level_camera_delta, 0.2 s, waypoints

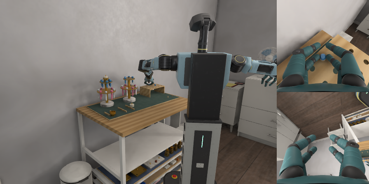R 1072 391 1585, -15 91 39, -93 0 -36, 34, tips 18 -25 131, 19 25 131, -19 25 131, -19 -25 131. L 113 482 2023, 6 61 79, 100 0 -8, 11, tips 18 14 131, 19 -13 131, -19 -16 132, -19 17 132. Base. Camera 606, 0 28 96, 100 0 0

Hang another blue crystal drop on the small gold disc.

R500500500500500500499t500500500i500500500m500500500r500500500 L500500500500500500502t500501500i500499500m500502500r500497499 B500500500
